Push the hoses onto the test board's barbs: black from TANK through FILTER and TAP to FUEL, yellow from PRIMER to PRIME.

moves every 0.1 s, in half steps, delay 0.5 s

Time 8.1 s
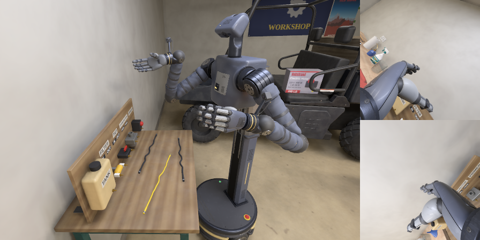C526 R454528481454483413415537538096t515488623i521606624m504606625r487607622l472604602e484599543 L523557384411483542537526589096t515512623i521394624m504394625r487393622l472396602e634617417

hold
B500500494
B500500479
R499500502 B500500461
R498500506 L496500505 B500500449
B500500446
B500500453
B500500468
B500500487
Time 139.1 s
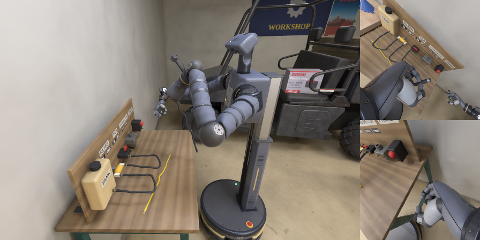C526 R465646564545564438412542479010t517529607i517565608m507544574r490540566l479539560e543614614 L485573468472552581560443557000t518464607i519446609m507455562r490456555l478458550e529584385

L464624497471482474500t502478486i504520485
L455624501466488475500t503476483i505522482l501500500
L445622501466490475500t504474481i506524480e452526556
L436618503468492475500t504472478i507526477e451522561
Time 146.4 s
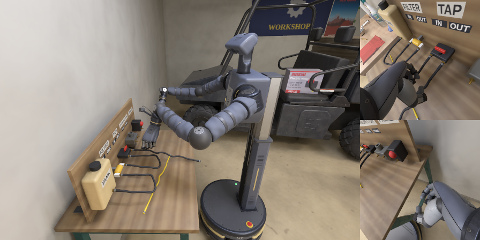C526 R465646564545564438412542479010t517529607i517565608m507544574r490540566l479539560e543614614 L457640451493596526546480587011t518471606i517434608m506457574r490460566l478461559e520596398

L554510497500556502500
L554510497500556502500
L554512497499556504500
L552514496499554504500
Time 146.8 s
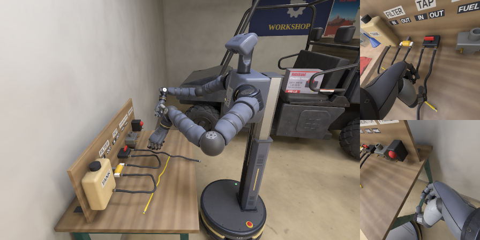C526 R465646564545564438412542479010t517529607i517565608m507544574r490540566l479539560e543614614 L469642450502597525578483560011t518471606i517434608m506457574r490460566l478461559e530595386

L551514498501554504500
L551514498502556502500
L549516498502556502500
L547516497501556504500
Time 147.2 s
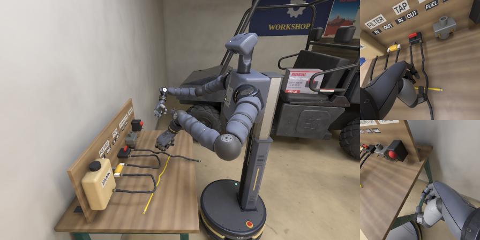C526 R465646564545564438412542479010t517529607i517565608m507544574r490540566l479539560e543614614 L481644449509597521596486523011t518471606i517434608m506457574r490460566l478461559e542592376

L547516499503556505500
L547516499504556503500
L543516499502556502500
L541518498502558502500
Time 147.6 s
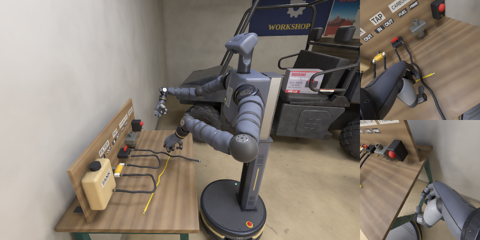C526 R465646564545564438412542479010t517529607i517565608m507544574r490540566l479539560e543614614 L492647448515598516598488481011t518471606i517434608m506457574r490460566l478461559e554589370

L539518500504558503500
L537516499504556503500
L535516499504556503500
L533516499504558501500
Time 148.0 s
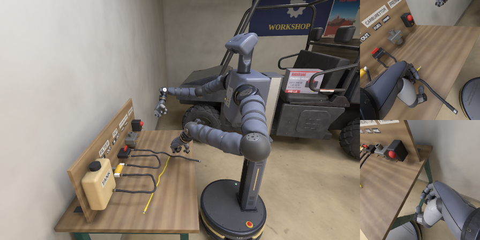C526 R465646564545564438412542479010t517529607i517565608m507544574r490540566l479539560e543614614 L503650448518598511582492443011t518471606i517434608m506457574r490460566l478461559e562586366

L531516500506558501500e480510508
L526514501506556501500e476510509
L520512500504550501500e473512511
L518510502502542500500
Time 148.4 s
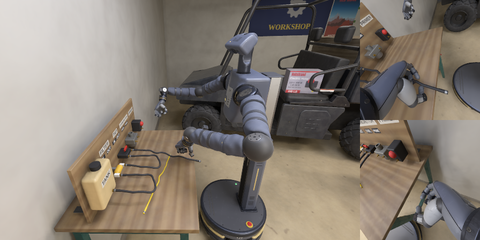C526 R465646564545564438412542479010t517529607i517565608m507544574r490540566l479539560e543614614 L511654448519598506551495414011t518471606i517434608m506457574r490460566l478461559e563586366

L512508500502530500500
L508504500502518500500
L502502498500508500500
hold
